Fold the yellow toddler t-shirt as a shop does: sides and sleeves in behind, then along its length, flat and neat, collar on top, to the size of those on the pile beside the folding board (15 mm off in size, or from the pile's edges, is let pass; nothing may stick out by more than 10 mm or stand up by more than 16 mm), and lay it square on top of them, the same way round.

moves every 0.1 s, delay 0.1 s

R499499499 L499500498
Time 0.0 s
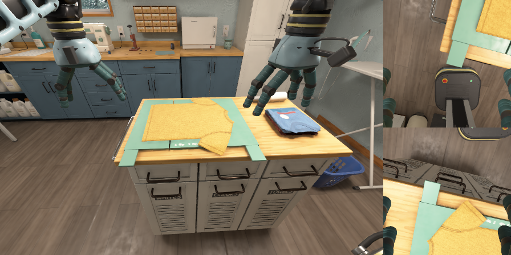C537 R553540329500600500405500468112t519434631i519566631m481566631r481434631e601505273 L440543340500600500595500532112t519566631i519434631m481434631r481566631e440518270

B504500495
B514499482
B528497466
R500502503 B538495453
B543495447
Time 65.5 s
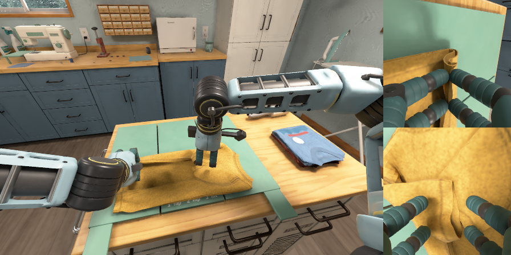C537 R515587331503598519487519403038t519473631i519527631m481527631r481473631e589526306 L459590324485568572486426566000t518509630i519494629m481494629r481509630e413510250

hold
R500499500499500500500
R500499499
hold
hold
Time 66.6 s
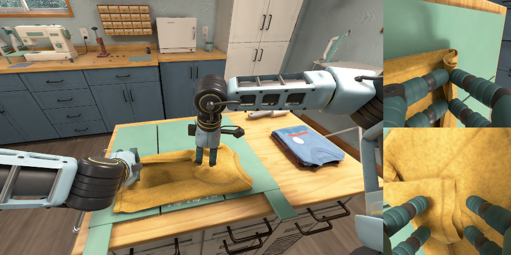C537 R515588332501599514490514401038t519473631i519527631m481527631r481473631e588527307 L459590324485568572486426566000t518509630i519494629m481494629r481509630e413510250

R500508501497495500500
R500508501497495500500
R500508501497495500500
R500507500498496500500
R500506500498496501500
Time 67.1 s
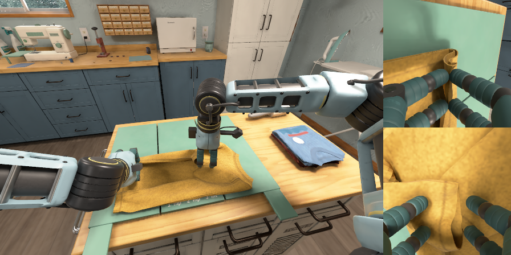C537 R515592333501600509497509400038t519473631i519527631m481527631r481473631e588529308 L459590324485568572486426566000t518509630i519494629m481494629r481509630e413510250

R500505500
R500503500499498500500
Rt500501500i500499500m500498500r500502500
R500500500500499500500t500507498i500489497m500489497r500511497
Rt500514496i500480494m500480494r500520494
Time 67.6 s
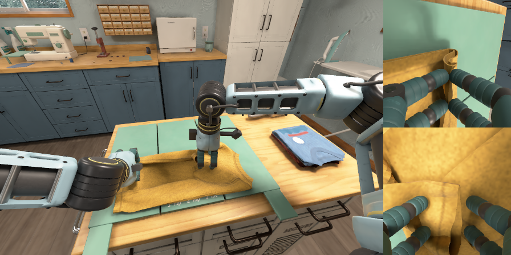C537 R515594333500600507501507400038t519473631i519527631m481527631r481474631e588531308 L459590324485568572486426566000t518509630i519494629m481494629r481509630e413510250

R500499501501500500500t500517494i500474491m500475490r500526490
R500499502502500500500t500514495i500479492m500480492r500521492
Rt500509498i500488496m500488496r500513496
R500500502502500500500t500503500i500497500m500492498r500508498
R500500502502500500500t500502501i500500502m500494499r500506499e498496499
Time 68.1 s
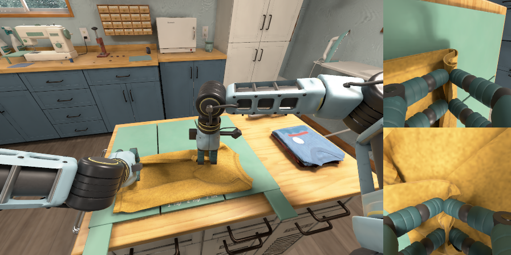C537 R515594334500600508501508400000t519490626i519503624m481508626r481492626e588531308 L459590324485568572486426566000t518509630i519494629m481494629r481509630e413510250

R500500502502500500500m500493498r500507498
R500499501502500500500
R500499501502500500500t500502501i500500501m500494499r500505499
R500499501502500500500t500500501i500502502m500497500r500502500
Rt500499502i500504503m500499501r500501501
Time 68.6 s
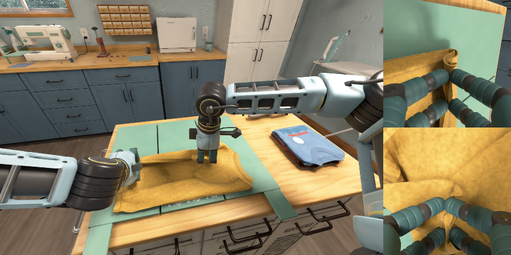C537 R515593335500599511501511401000t519491628i519505626m481509628r481492628e588529308 L459590324485568572486426566000t518509630i519494629m481494629r481509630e413510250

Ri500504502r500500501
Rt500499501i500504502m500501501r500500501
Rr500499501
Rt500499501i500503502
Rt500501500i500501501m500499500r500501500
Rt500505498i500493498m500491497r500509496
Rt500511495i500485493m500483492r500517492
Rt500513494i500481490m500479489r500520489
